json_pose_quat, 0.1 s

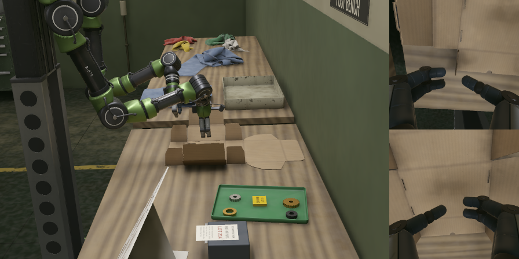R 533 12 84, 7 -1 -100, -1 -100 1, 27, tips 0 -22 128, 12 23 130, -12 22 130. L 405 169 118, 8 0 -100, -1 -100 0, 26, tips 0 21 127, 12 -22 129, -12 -22 130. Base. Camera 572 -1881 819, -4 94 -35, 100 3 -5
{"right": {"position": [0.533, 0.012, 0.084], "rotation": [0.005, 0.999, -0.005, 0.033], "gripper": 0.027, "thumb": [0.000, -0.022, 0.128], "index": [0.012, 0.023, 0.130], "middle": [-0.012, 0.022, 0.130]}, "left": {"position": [0.405, 0.169, 0.118], "rotation": [0.000, -0.999, 0.006, -0.038], "gripper": 0.026, "thumb": [0.000, 0.021, 0.127], "index": [0.012, -0.022, 0.129], "middle": [-0.012, -0.022, 0.130]}, "base": [0.000, 0.000, 0.000]}

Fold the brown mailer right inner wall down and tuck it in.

{"right": {"position": [0.533, 0.029, 0.027], "rotation": [0.000, 0.999, -0.005, 0.036], "gripper": 0.028, "thumb": [0.000, -0.023, 0.129], "index": [0.012, 0.022, 0.130], "middle": [-0.012, 0.022, 0.131]}, "left": {"position": [0.393, 0.161, 0.081], "rotation": [-0.001, -1.000, 0.006, -0.018], "gripper": 0.027, "thumb": [0.000, 0.023, 0.129], "index": [0.012, -0.023, 0.130], "middle": [-0.012, -0.023, 0.131]}}
